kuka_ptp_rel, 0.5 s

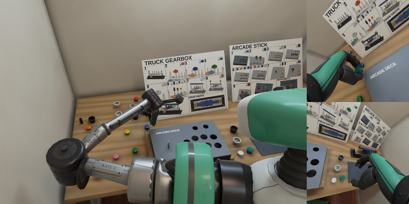R joints 118 40 -96 131 -110 94 -78, 412 -69 177, 0 0 -100, 98 -22 0, 43, tips 15 18 124, 24 76 125, 6 76 125, -10 40 67, -22 39 60. L joints 67 88 -60 128 58 -71 61, 459 344 107, -1 1 -100, -96 -28 1, 16, tips 16 -30 124, 23 -61 125, 6 -63 125, -10 -42 56, -22 -41 51. Torso joints 240. Base. Camera -248 245 789, 77 10 -63, 11 -99 -2

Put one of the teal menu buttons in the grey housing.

R: GRIP(43.3)
L: PTP_REL {A1 8.11, A2 -18.99, A3 -4.49, A4 0.12, A5 -3.11, A6 -9.78, A7 0.99}
L: GRIP(1.5)
